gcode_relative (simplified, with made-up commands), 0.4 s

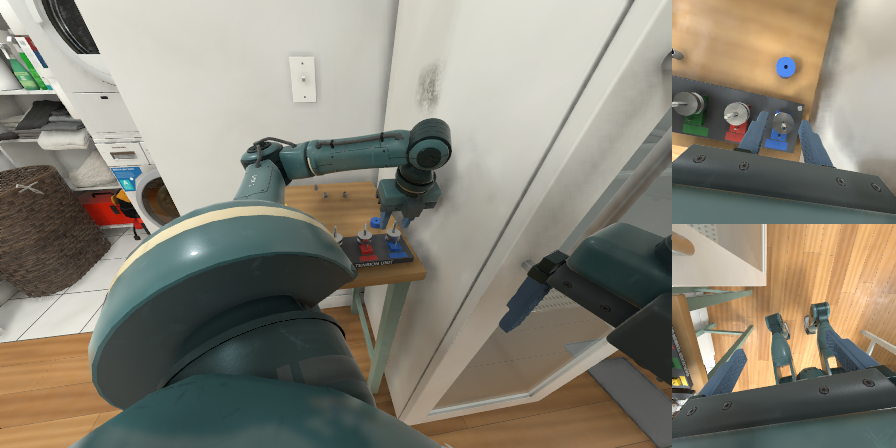R 283 56 167, 0 0 -100, 0 -100 0, 110. L 370 403 75, 10 31 -95, 95 -30 0, 44. Base. Head 65 36. Camera 67 79 378, 34 73 -59, 90 -43 0

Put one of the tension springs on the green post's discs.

T2 G91 G1 X-8.8 Y50.7 Z25.4 A-3.1 B0.8 C-0.1 S35.9
